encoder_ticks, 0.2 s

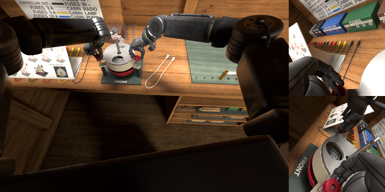R joints 89 26 -104 72 109 -41 -26, 613 -49 986, 0 0 -100, 45 89 0, 24, tips 13 21 104, 21 58 106, 5 57 105, -9 34 55, -18 32 50. L joints 97 16 -121 69 70 -74 109, 655 151 987, 0 0 -100, -67 -74 0, 26, tips 13 -17 104, 20 -55 105, 6 -57 106, -8 -33 55, -18 -33 50. Torso joints 791. Base. Camera 123 -12 1444, 49 -7 -87, -15 -99 0
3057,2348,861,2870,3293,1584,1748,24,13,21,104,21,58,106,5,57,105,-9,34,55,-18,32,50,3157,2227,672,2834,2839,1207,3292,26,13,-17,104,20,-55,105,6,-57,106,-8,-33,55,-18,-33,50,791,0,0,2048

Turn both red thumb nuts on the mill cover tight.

3126,2347,751,2946,3169,1679,2053,8,13,21,104,19,57,106,5,52,105,-9,34,55,-18,32,50,3179,2288,654,2922,2790,1324,3166,23,13,-20,104,20,-52,105,5,-56,105,-8,-34,54,-17,-33,50,792,0,0,2048
